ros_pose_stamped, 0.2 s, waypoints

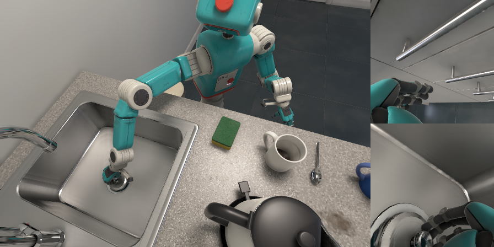R 245 -552 24, 0 0 -100, 7 -100 0, 19, tips 11 15 82, 14 44 83, 3 44 83, -8 37 80, -18 37 72. L 314 133 38, 0 0 -100, -100 0 0, 63, tips 10 8 81, 14 -69 82, 3 -70 83, -8 -70 80, -19 -69 68. Camera 531 -343 740, -48 16 -86, 41 91 -6
right_pose: {position: {x: 0.2454, y: -0.5517, z: 0.0238}, orientation: {x: 0.999, y: 0.033, z: 0.000, w: 0.002}}
right_gripper: {position: 0.0186}
right_thumb: {thumb_x: 0.0106, thumb_y: 0.0154, thumb_z: 0.0820}
right_index: {index_x: 0.0142, index_y: 0.0441, index_z: 0.0830}
right_middle: {middle_x: 0.0034, middle_y: 0.0436, middle_z: 0.0828}
right_ring: {ring_x: -0.0082, ring_y: 0.0366, ring_z: 0.0804}
right_little: {little_x: -0.0178, little_y: 0.0374, little_z: 0.0721}
left_pose: {position: {x: 0.3137, y: 0.1333, z: 0.0376}, orientation: {x: -0.707, y: 0.707, z: 0.001, w: 0.001}}
left_gripper: {position: 0.0634}
left_thumb: {thumb_x: 0.0099, thumb_y: 0.0076, thumb_z: 0.0813}
left_index: {index_x: 0.0139, index_y: -0.0694, index_z: 0.0821}
left_middle: {middle_x: 0.0027, middle_y: -0.0697, middle_z: 0.0827}
left_ring: {ring_x: -0.0083, ring_y: -0.0703, ring_z: 0.0802}
left_little: {little_x: -0.0186, little_y: -0.0686, little_z: 0.0676}

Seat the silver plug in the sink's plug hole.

right_pose: {position: {x: 0.2455, y: -0.5517, z: 0.0238}, orientation: {x: 0.999, y: 0.033, z: 0.000, w: 0.002}}
right_gripper: {position: 0.0387}
right_thumb: {thumb_x: 0.0106, thumb_y: 0.0049, thumb_z: 0.0820}
right_index: {index_x: 0.0142, index_y: 0.0562, index_z: 0.0830}
right_middle: {middle_x: 0.0034, middle_y: 0.0558, middle_z: 0.0828}
right_ring: {ring_x: -0.0082, ring_y: 0.0538, ring_z: 0.0804}
right_little: {little_x: -0.0178, little_y: 0.0531, little_z: 0.0722}
left_pose: {position: {x: 0.3137, y: 0.1333, z: 0.0376}, orientation: {x: -0.707, y: 0.707, z: 0.001, w: 0.000}}
